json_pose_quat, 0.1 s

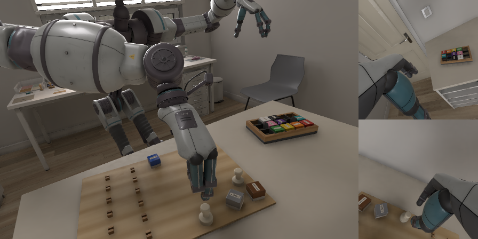R 870 -325 114, 3 -1 -100, 87 -49 3, 17, tips 21 32 153, 23 85 155, 9 54 93. L 564 423 323, 0 0 -100, -100 0 0, 119, tips 22 14 152, 30 -130 154, 6 -130 154. Camera 1090 -558 425, -67 59 -44, 70 71 -10
{"right": {"position": [0.870, -0.325, 0.114], "rotation": [0.014, 0.864, 0.503, 0.010], "gripper": 0.017, "thumb": [0.021, 0.032, 0.153], "index": [0.023, 0.085, 0.155], "middle": [0.009, 0.054, 0.093]}, "left": {"position": [0.564, 0.423, 0.323], "rotation": [0.000, 0.707, -0.707, 0.000], "gripper": 0.119, "thumb": [0.022, 0.014, 0.152], "index": [0.030, -0.130, 0.154], "middle": [0.006, -0.130, 0.154]}}

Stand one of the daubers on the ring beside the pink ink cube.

{"right": {"position": [0.871, -0.326, 0.107], "index": [0.023, 0.084, 0.155]}}
